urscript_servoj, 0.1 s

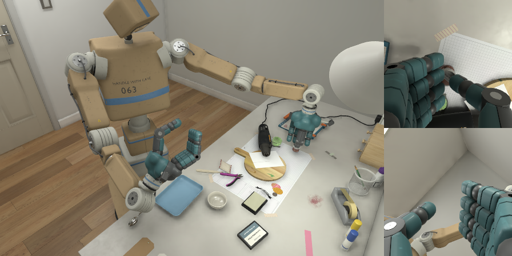R joints 55 6 40 141 -97 54, 608 20 1106, -25 72 65, 46 68 -57, 43, tips 0 -36 180, 43 33 184, 14 33 184, -14 33 184, -43 33 184. L joints 51 53 37 38 -98 105, 584 642 818, 0 0 -100, 64 -77 0, 7, tips 0 16 177, 43 -17 182, 14 -17 182, -14 -17 182, -43 -17 182. Torso joints 418. Camera 1215 -252 1605, -72 36 -59, 44 90 0
servoj([0.9681, 0.1043, 0.6943, 2.4600, -1.6978, 0.9499]) # right
rq_move(184) # right
set_thumb([0.000, -0.036, 0.180]) # right
set_index([0.043, 0.033, 0.184]) # right
set_middle([0.014, 0.033, 0.184]) # right
set_ring([-0.014, 0.033, 0.184]) # right
set_little([-0.043, 0.033, 0.184]) # right
servoj([0.8942, 0.9165, 0.6459, 0.6629, -1.7155, 1.8282]) # left
rq_move(243) # left
set_thumb([0.000, 0.016, 0.177]) # left
set_index([0.043, -0.017, 0.182]) # left
set_middle([0.014, -0.017, 0.182]) # left
set_ring([-0.014, -0.017, 0.182]) # left
set_little([-0.043, -0.017, 0.182]) # left
set_torso([0.418])

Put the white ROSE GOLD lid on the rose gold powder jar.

servoj([0.8941, 0.9215, 0.6616, 0.6670, -1.7301, 1.8348]) # left
rq_move(255) # left
set_thumb([0.000, -0.003, 0.168]) # left
set_index([0.043, -0.009, 0.179]) # left
set_middle([0.014, -0.009, 0.179]) # left
set_ring([-0.014, -0.009, 0.179]) # left
set_little([-0.043, -0.009, 0.179]) # left
